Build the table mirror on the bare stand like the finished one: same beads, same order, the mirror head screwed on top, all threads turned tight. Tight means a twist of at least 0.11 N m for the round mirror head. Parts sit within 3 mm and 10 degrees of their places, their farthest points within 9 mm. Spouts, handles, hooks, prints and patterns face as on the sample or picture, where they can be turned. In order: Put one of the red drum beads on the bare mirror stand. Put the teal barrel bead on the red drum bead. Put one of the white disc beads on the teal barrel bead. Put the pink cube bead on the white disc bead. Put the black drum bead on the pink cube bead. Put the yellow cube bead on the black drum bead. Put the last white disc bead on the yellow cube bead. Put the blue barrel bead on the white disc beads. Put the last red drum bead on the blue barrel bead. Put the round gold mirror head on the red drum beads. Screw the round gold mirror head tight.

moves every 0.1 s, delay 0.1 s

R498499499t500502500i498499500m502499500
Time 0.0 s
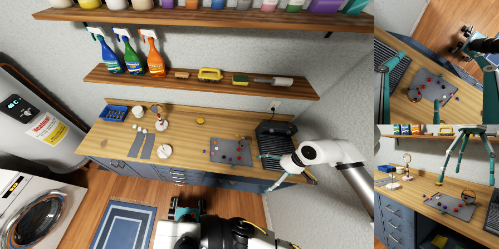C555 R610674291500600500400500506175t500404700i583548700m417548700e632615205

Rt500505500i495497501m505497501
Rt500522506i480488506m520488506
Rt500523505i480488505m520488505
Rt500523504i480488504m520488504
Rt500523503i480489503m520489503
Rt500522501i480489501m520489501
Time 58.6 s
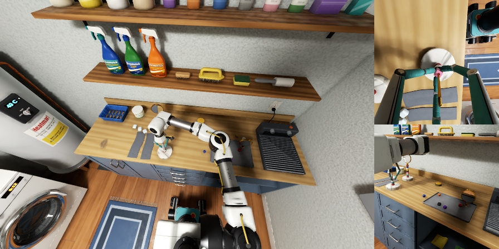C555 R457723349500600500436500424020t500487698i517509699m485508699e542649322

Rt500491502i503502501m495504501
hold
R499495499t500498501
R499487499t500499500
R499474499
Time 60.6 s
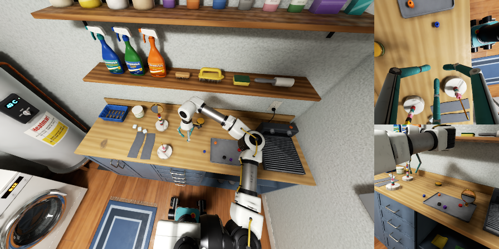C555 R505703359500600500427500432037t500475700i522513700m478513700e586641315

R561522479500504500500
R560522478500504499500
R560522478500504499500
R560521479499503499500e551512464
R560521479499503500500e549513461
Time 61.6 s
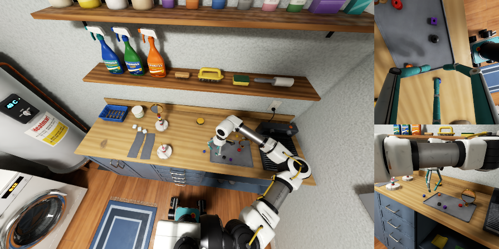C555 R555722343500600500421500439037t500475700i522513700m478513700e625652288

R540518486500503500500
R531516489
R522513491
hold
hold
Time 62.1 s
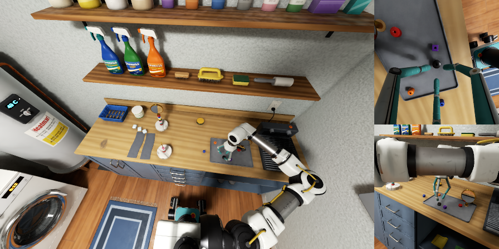C555 R572731338499600500418500442037t500475700i522513700m478513700e634657274

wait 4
R499498500
hold
hold
hold
R499510499
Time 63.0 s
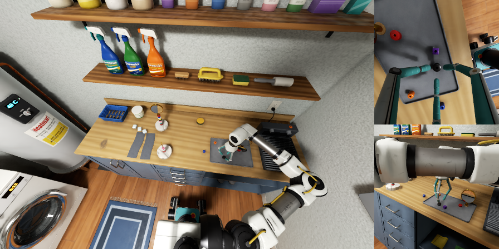C555 R573731338500600500418500442037t500475700i522513700m478513700e635657274

R499521499
R499526499e499507501
R499522499
R499513499
hold
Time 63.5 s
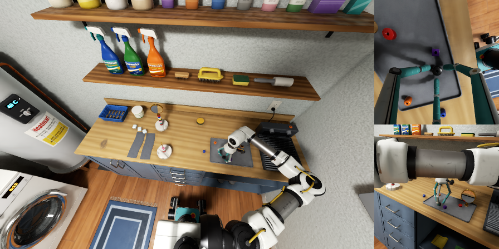C555 R573738338500600500418500442037t500475700i522513700m478513700e634659274

R499501499
hold
hold
Rt500505500i495497500m505497500
hold
Rt500505500i495497500m505497500
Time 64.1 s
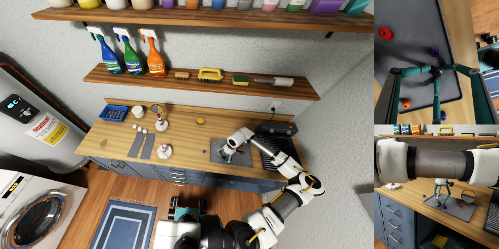C555 R573740338500600500418500442032t500478700i520511700m481511700e634659274

Rt500505500i495497500m505497500
Rt500504499i494497498m505497498
Rt500509497i487493495m512493495
Rt500515495i480489492m519489492
Rt500516494i480489492m520489492
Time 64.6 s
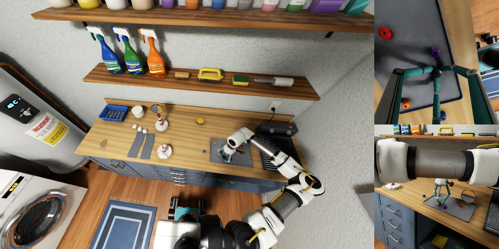C555 R573740338500600500418500442021t500483699i515509699m485508699e634659274

R497492499i481489492m520489492
R495481500t500514495m521488492
R485468501i481489492
R472460502
R457458503
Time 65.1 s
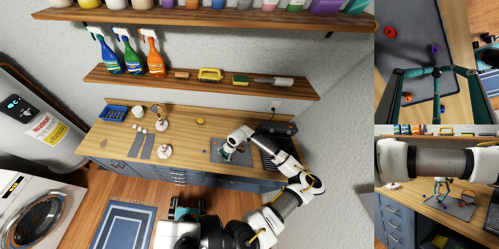C555 R568732339499600501418500442020t500485698i514508699m485509699e633657277

R446462504e476483535
R438468505
R434473505
R432476505
R432477505
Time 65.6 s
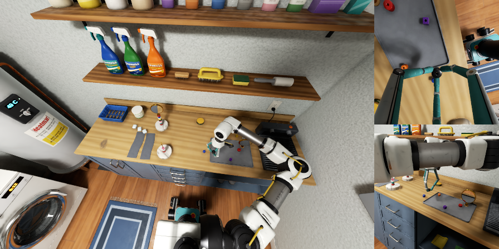C555 R547719340500600500418500442020t500485698i514508699m485509699e623651290

R432478505
R432478506e451485536
R432477506
R432477505500500500500t500513496i480490492
R432478505
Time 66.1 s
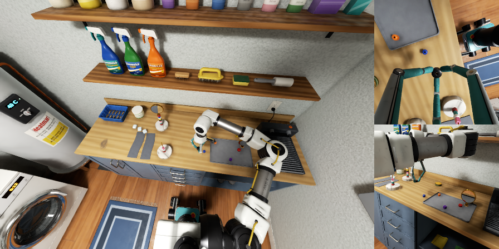C555 R515710343500600500418500442020t500485698i514508699m485509699e597644311

R432478505
R432478506
R432477505
R432478505
R432479505
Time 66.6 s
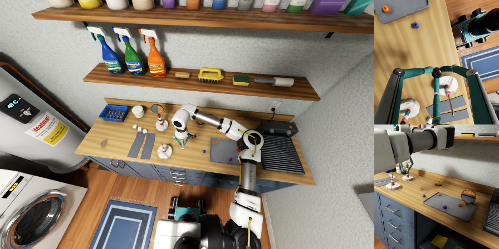C555 R487701346500600499418500442020t500485698i514509699m485509699e571638319

R435480505
R440482504
R447487504
R454492503
R464498503
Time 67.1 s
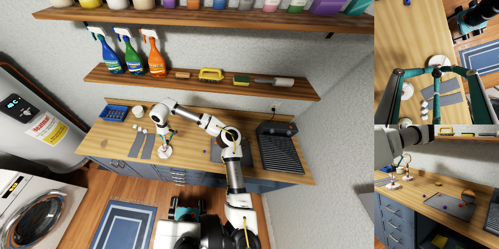C555 R465694348500600499418500442020t500485698i514509699m485509699e550634320

R474505501
R484507500
hold
hold
hold
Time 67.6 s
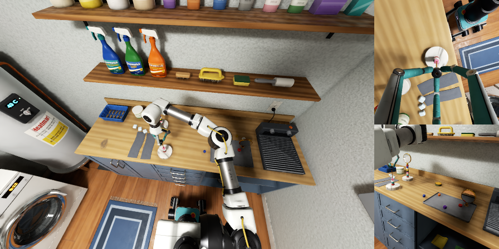C555 R456696348500600500418500442020t500485698i514509699m485509699e540635320

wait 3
R500500499i480490492m522488491
hold
hold
R500500499
R500501499
R501503499
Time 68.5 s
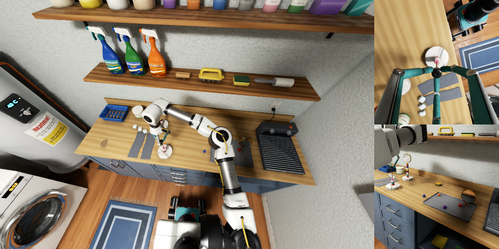C555 R456696348500600500418500442020t500485698i514509699m485509699e540635320

R500505499
R499506499
R499506499
R499505499
R499504499
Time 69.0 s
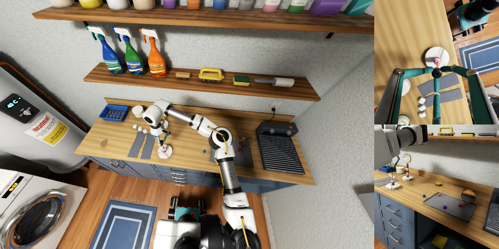C555 R457699349500600500418500442020t500485698i514509699m485509699e541636320

hold
hold
hold
R499510499
R499522499
R500532499
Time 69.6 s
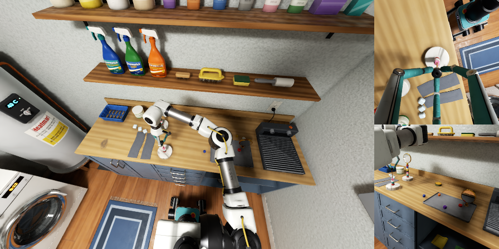C555 R457700349500600500418500442020t500485698i514509699m485509699e541637320

R500535499
R500534499
R499530499t499512496i480490492m522488491
R499525499
R500519499
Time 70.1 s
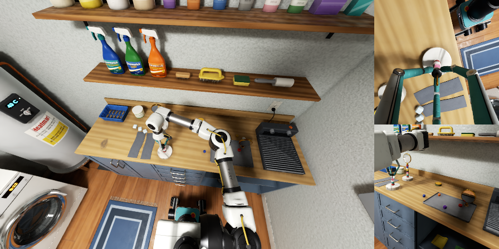C555 R457715348500600500418500442020t500485698i514509699m485509699e542645322

R500512499
hold
hold
hold
Rt499509497i485493494m517491493
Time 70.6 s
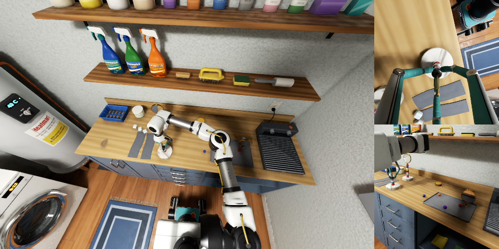C555 R457720349500600500418500442020t500485698i514509699m485509699e542647322

Rt500503499i495497498m506497498
Rt500499500i501500500m499500500
Rt500499500i501500500m499500500
R499499499t500498500i501501500m499501500
Rt500498500i502501500m499501500
Rt500495500i505503500m496502500
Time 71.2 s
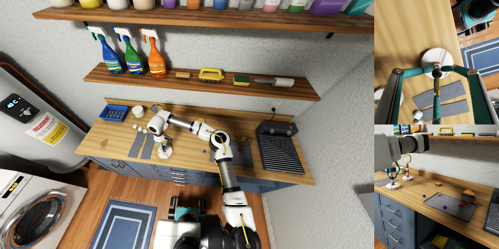C555 R457720349500600500418500442025t500483698i516510699m483511699e542647322

Rt500494501i505502500
hold
Rt500497501
R499498499
R499491499
R499481499
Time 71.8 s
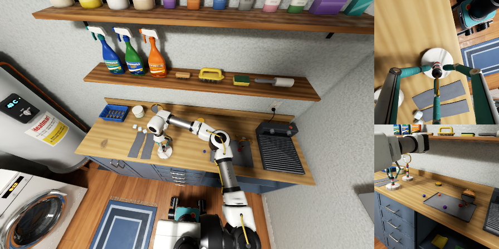C555 R457719349500600500418500442036t500476700i521513699m479512699e542647322

R499468499500499500500
R501459500500498500500
R508461508500497500500
R517471517500497500500
R527496527500496500500
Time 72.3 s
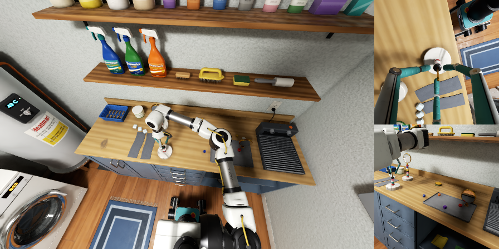C555 R457707349500600500420500441036t500475700i521513699m479512699e542641321

R533519534500496500500
R536537536500496500500
R538542535500496500500
R541541532501496499500
R546537529501496499500
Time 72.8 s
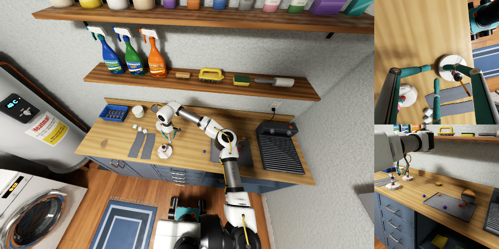C555 R472716365499600499423499436036t500475700i521513699m479512699e553648323

R551531526501496500500
R556527522500496500500
R561520518500495500500
R563515514500495499500
R565508511501496500500
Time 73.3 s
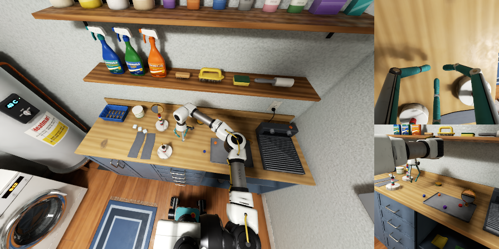C555 R493728375500600500427499431036t500475700i521513699m479512699e566653322

R566504507500496500500
R567501506500496500500
R567499505500496499500
R567499504500496499500
R567499504500496499500
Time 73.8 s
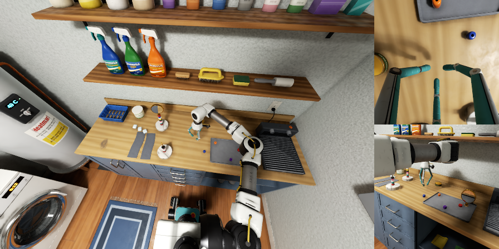C555 R524731379500600500432500426036t500475700i521513699m479512699e590655315

R567499504500496500500
R567499504500496500500
R567498504500496500500e532499481
R567498504500495499500
R567498505500495499500
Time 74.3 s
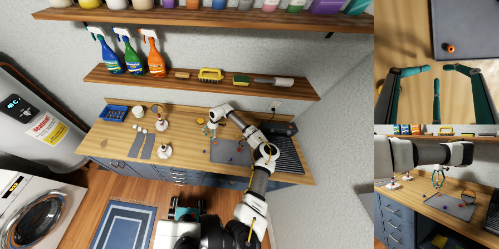C555 R550731382499600500436499423036t500475700i521513699m479512699e602655309

R567498505500496499500
R567498504500496499500
R566499504500496500500
R565499504500496500500
R562499504501496500500
